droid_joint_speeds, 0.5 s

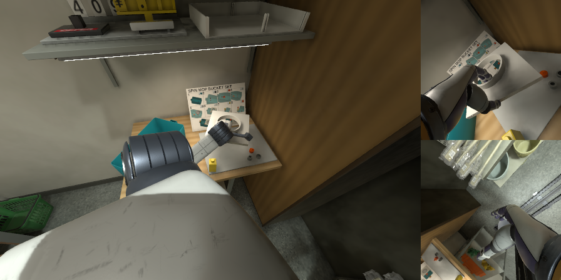R joints -33 22 41 132 -112 92 -89, 305 -328 214, 33 86 -40, 19 -47 -86, 96, tips 15 -12 123, 21 106 124, 4 106 125, -13 107 122, -28 104 102. L joints -16 21 20 134 -8 -86 42, 387 460 223, 15 18 -97, -62 -75 -23, 46, tips 16 -15 125, 24 -76 125, 7 -76 125, -10 -43 56, -22 -42 51. Torso joints 864. Base. Head 62 49. Camera 87 69 752, 31 58 -76, 88 -47 0

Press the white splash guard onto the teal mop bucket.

[0.00, 0.00, 0.00, 0.01, -0.01, 0.00, 0.01, 0.00, 0.000, 0.000, 0.000, 0.000, 0.000, 0.000, 0.000, 0.000, 0.000, 0.000, 0.000, 0.000, 0.000, 0.000, 0.000, 0.00, 0.00, 0.00, -0.01, 0.00, 0.01, 0.00, 0.68, 0.000, 0.000, 0.000, 0.000, 0.000, 0.000, 0.000, 0.000, 0.000, 0.000, 0.000, 0.000, 0.000, 0.000, 0.000, 0.000, 0.003, 0.011, 0.162, 0.00, 0.00]
